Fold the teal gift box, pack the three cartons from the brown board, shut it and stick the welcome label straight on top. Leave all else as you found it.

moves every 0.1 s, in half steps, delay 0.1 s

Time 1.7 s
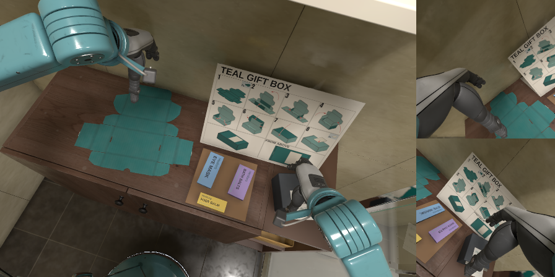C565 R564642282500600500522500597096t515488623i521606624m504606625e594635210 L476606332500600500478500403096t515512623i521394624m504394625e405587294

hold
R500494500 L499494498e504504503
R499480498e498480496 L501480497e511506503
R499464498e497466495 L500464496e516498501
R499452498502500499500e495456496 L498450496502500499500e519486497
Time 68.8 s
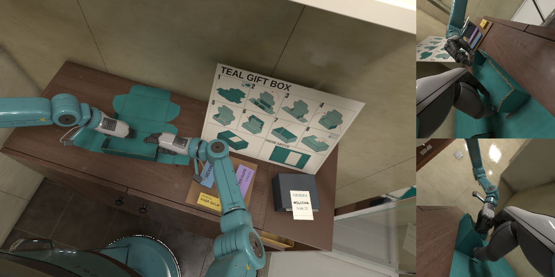C565 R471688328435574519429433520029t515516624i515577625m507543574e531650250 L444696340502596527401499513012t515474625i515436626m506457574e359622306

R463498487500478500500 Lt500499499i499486501
R467502482500480500500 Li499486501
R474504477
R479506478
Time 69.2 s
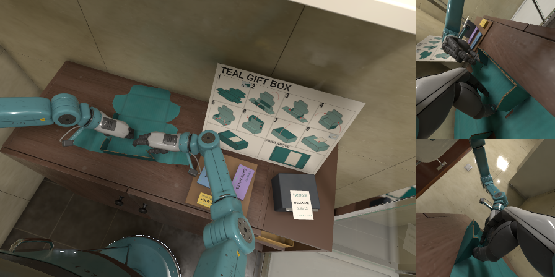C565 R463687324433574508426433508029t515516624i515577625m507543574e526648256 L444696340502596527401498513012t515473624i515434625m506457574e359622306

R489506485 Lt500496500i500499501
R498502497498500501500 Lt501491498i501507499m500500497
Rt501501500 Lt501484496i502513497
Li502512497m500500497
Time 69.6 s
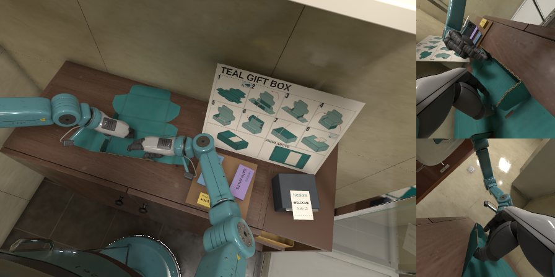C565 R461688321434574507426433507029t514517624i515577625m507543574e526650254 L444697340502596527401498513010t515471624i516435624m506457574e359623306

Lt499508502i499496502m500500499
Li498491503m500500502
Li498488504
Rt501500500 Lt500510502i498488503
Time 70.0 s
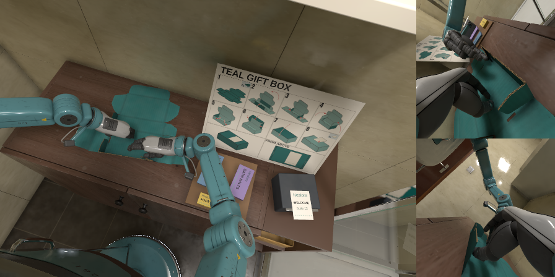C565 R461688321433574507426433508028t515517624i515577625m507543574e526650254 L445697340502596527401499513001t515465623i516441623m506457571e360623306

Lt501508502i498487503m500500502
Lt501507501i498486503
Lt502507501i498484503
Lt502507501i498483503
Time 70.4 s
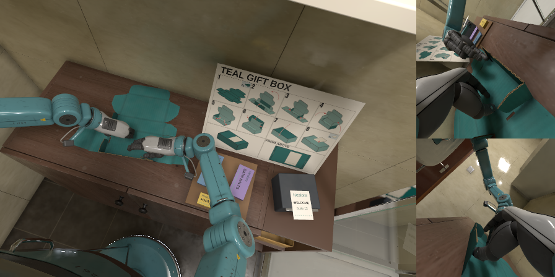C565 R461688321433574507426433507028t515517624i515577625m507543574e526650254 L444697340502596527401498513008t514471624i516440624m507457574e360623306

Li498482503
Rt500499500 Lt502504501i498482503
Li498481503
Lt502503501i498480503
Rt501500500 Li498479503
Li498478502
Lt502502500
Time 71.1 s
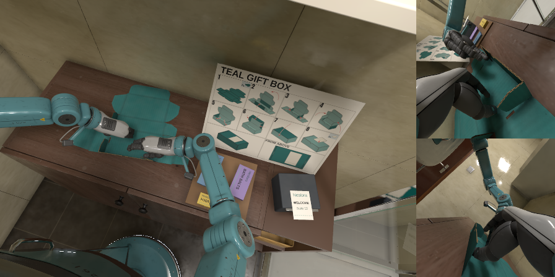C565 R461688321433574507426433507029t515517624i515577625m507543574e526650254 L444696340502596527401498513013t515475625i516437625m507457574e359622306

Lt502501500i498478502
Li498481501
R505502506 Lt501500500
R513500518
R523496528500504500500t499500500 Lt501499500
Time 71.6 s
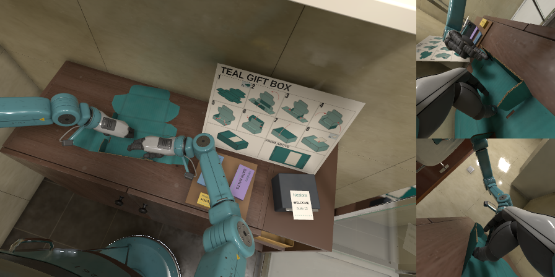C565 R461688321433574507426433508029t516517624i515577625m507543574e526650254 L444696340502596527401498513016t516475625i515431625m507457574e359622306

R534498530500514500500e514490502 Li499487501
R542502524500524500500 Lt500498500
R544504513500528500500 Li499489502
R540502501500528500500
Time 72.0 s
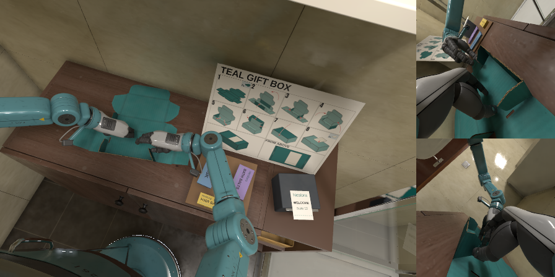C565 R467687327434574513427433514029t515517624i515577625m507543574e529648254 L444696340502596527401498513017t516475625i514429626m507457574e359622306

R532496489500530500500 Lt500497500i500490502
R522492479500532500500 Lt500499500i500490501
R515492469500532500500 Lt499500500i500490501
R506492461501530502500 Li500491501
